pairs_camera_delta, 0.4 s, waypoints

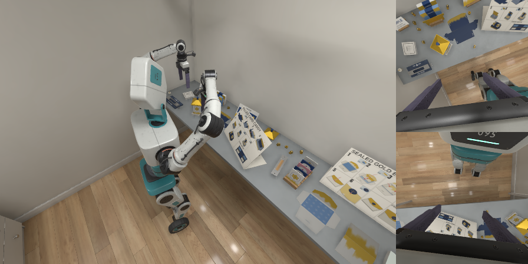R 66 -100 1012, 3 69 72, -43 -65 63, 128. L -103 -379 1254, 3 69 72, 43 64 -63, 128. Base. Camera 1909, -3 -69 -72

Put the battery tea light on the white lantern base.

R: position x=+0 y=+0 z=+0 | L: position x=-1 y=+0 z=+0 | base forward=+0 left=+0 turn_left=+12.6
